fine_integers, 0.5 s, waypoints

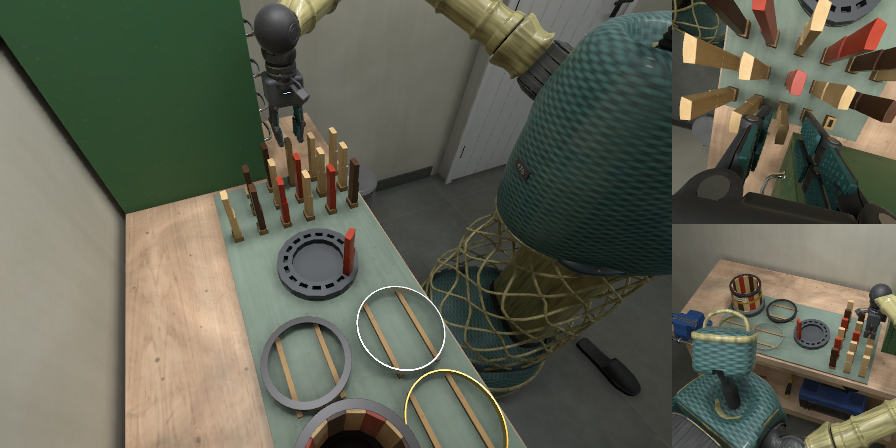R 747 -139 188, 0 0 -100, 95 31 0, 37. Base. Camera 690 562 653, -6 -65 -76, -100 8 1
74693,-13900,18758,18455,25396,45,3690,0,0,0

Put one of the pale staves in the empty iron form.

74597,-13533,15801,18456,25397,45,2891,-1,0,0
